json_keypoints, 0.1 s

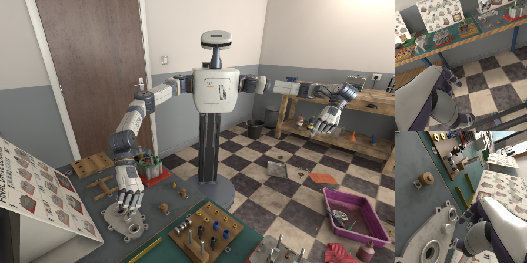R 807 -406 906, 33 -34 -88, 72 70 0, 18, tips 14 24 124, 15 69 125, 6 44 74, -10 40 66, -21 39 60. L 533 380 1025, -19 -24 -95, -77 64 -1, 41, tips 15 -8 124, 15 -85 126, 7 -44 74, -10 -40 66, -22 -39 60. Base. Camera 1264 -223 1379, -91 8 -41, 9 100 1
{"right": {"points": [767.7, -365.4, 1011.6, 793.9, -418.8, 905.7, 820.8, -392.5, 905.8], "thumb": [14.4, 23.8, 124.1], "index": [15.2, 69.3, 125.1], "middle": [6.4, 43.5, 74.5], "ring": [-9.8, 40.1, 65.8], "little": [-21.3, 39.1, 59.7]}, "left": {"points": [556.1, 408.6, 1138.8, 509.5, 399.2, 1024.4, 556.4, 360.1, 1024.9], "thumb": [15.3, -8.3, 124.5], "index": [14.8, -85.3, 125.7], "middle": [6.6, -43.6, 74.4], "ring": [-9.9, -39.8, 65.8], "little": [-21.5, -38.8, 59.8]}, "base": [0.0, 0.0, 0.000]}

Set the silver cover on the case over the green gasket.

{"right": {"points": [767.3, -364.6, 1011.6, 793.5, -418.2, 905.8, 820.4, -392.0, 905.9], "thumb": [14.5, 23.8, 124.1], "index": [15.0, 69.5, 125.1], "middle": [6.3, 43.5, 74.6], "ring": [-9.9, 40.1, 64.9], "little": [-21.0, 39.2, 59.8]}, "left": {"points": [555.8, 408.8, 1138.9, 509.2, 399.5, 1024.5, 556.2, 360.2, 1025.0], "thumb": [15.3, -8.6, 124.5], "index": [14.8, -85.1, 125.7], "middle": [6.6, -43.6, 74.5], "ring": [-9.9, -39.8, 65.7], "little": [-21.3, -38.8, 59.9]}, "base": [-0.1, 0.0, -0.001]}
